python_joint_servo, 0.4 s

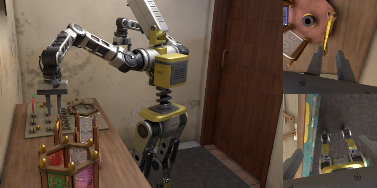R joints 113 13 -80 99 114 -101 89, 341 9 331, 0 0 -100, 0 -100 0, 110. L joints 146 53 64 79 55 75 12, -53 683 234, 0 1 -100, 54 84 1, 26. Torso joints 469. Base. Camera -1016 1147 633, 68 -67 -30, -69 -72 3
right.servo_j([1.964, 0.235, -1.403, 1.723, 1.996, -1.756, 1.560])
right.gripper.move(0.110)
left.servo_j([2.544, 0.927, 1.121, 1.379, 0.967, 1.313, 0.209])
left.gripper.move(0.026)
torso.move(0.469)
base.move(0.000, 0.000, 0.000)

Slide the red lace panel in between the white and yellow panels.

right.servo_j([1.964, 0.236, -1.402, 1.723, 1.996, -1.756, 1.560])
left.servo_j([2.347, 0.712, 1.388, 1.550, 0.972, 1.255, 0.384])
left.gripper.move(0.027)
